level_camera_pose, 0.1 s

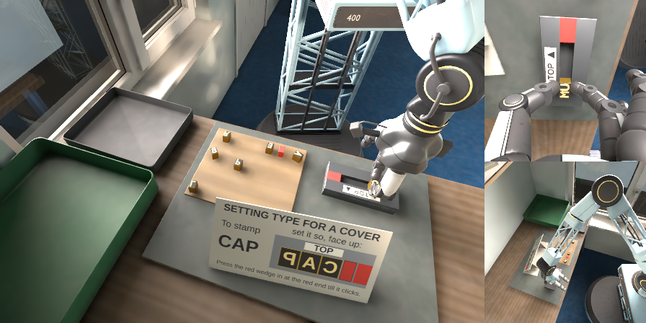R 302 503 320, 0 100 0, 33 0 95, 17, tips 0 -22 176, 30 105 170, 0 19 178, -30 106 170. Camera 568, 1 81 59, 100 -1 0
R575626330500600500533500595017t500500500i500500500m500500500r500500500

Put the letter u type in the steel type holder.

R575626330500600500533499595003t500503499m500497499
